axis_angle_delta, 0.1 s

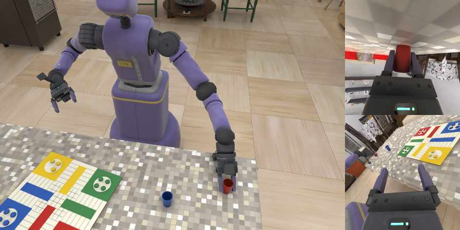R 345 -212 605, 78 61 -13, 54 -76 -37, 68. L 529 445 484, 68 17 -71, -24 97 0, 33. Camera 1020 319 1252, -73 -11 -68, -17 99 2

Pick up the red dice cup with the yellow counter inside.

right position: 0.0 0.0 0.0
left position: 0.1 -0.4 1.7; rotation: 0.63 0.17 -0.76 2.3; gripper: 2.8
